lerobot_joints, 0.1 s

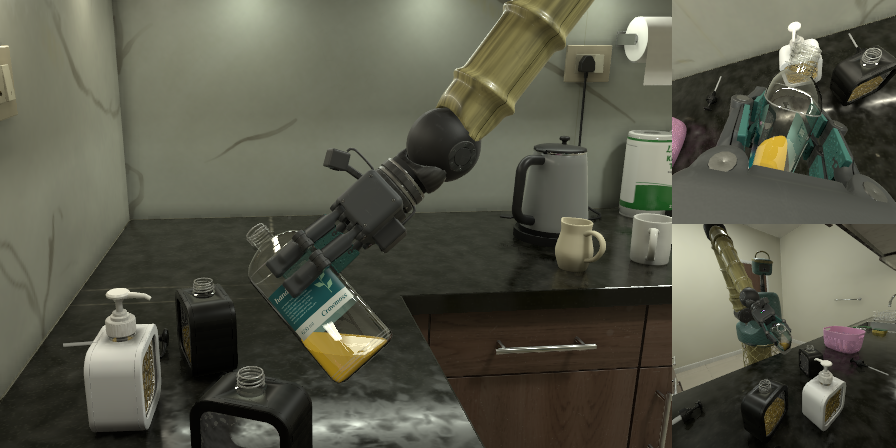R joints 166 17 -12 128 -41 14 -130, 713 -359 189, 76 11 -64, -26 -86 -45, 53. Torso joints 542. Camera 750 376 455, -11 -96 -27, -99 11 0
{"j1.pos": 166.2, "j2.pos": 17.1, "j3.pos": -12.0, "j4.pos": 127.8, "j5.pos": -41.1, "j6.pos": 14.1, "j7.pos": -130.0, "grip.pos": 48, "t1.pos": 542.3}

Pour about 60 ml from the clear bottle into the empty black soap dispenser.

{"j1.pos": 169.2, "j2.pos": 23.7, "j3.pos": -8.2, "j4.pos": 127.8, "j5.pos": -52.3, "j6.pos": 4.4, "j7.pos": -119.1, "grip.pos": 39, "t1.pos": 543.7}
